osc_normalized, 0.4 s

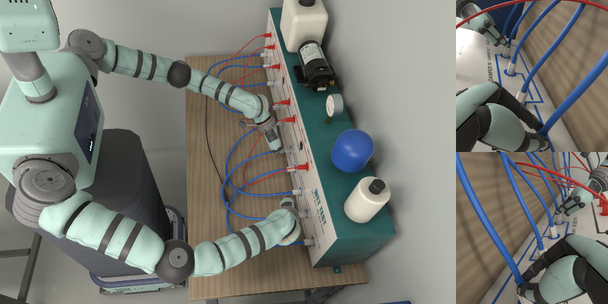R 656 -180 83, 52 0 -85, 0 100 0, 0, tips 11 33 104, 14 47 106, 5 37 56. L 655 65 81, 48 11 -87, -20 98 1, 1, tips 10 -27 106, 14 -44 106, 5 -37 54. Base. Camera 409 -564 1011, 5 57 -82, 100 -9 0

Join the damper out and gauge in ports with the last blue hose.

[0.000, 0.000, 0.000, 0.000, 0.000, 0.000, 0.72, -0.006, -0.108, 0.012, -0.016, 0.109, 0.013, 0.000, -0.007, 0.024, -0.002, -0.003, -0.003, 0.000, 0.000, 0.000, 0.72, 0.001, 0.110, 0.011, -0.013, -0.136, 0.012, 0.000, 0.007, 0.041, 0.000, 0.000, 0.000]
